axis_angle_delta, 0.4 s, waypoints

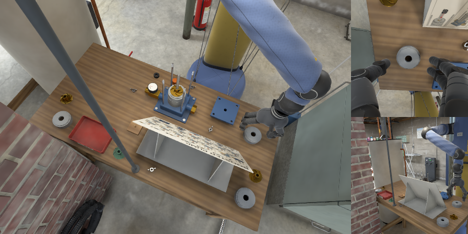R 788 119 79, 0 0 -100, -18 -98 0, 96, tips 0 -60 176, 15 58 178, -15 58 178. Base. Camera 1193 -205 900, -42 -4 -91, -23 97 6

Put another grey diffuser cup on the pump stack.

position: 0.0 0.4 -5.5; gripper: 9.6; thumb: 0.0 0.0 0.0; index: 0.0 0.0 0.0; middle: 0.0 0.0 0.0
base: 0.0 0.0 0.0
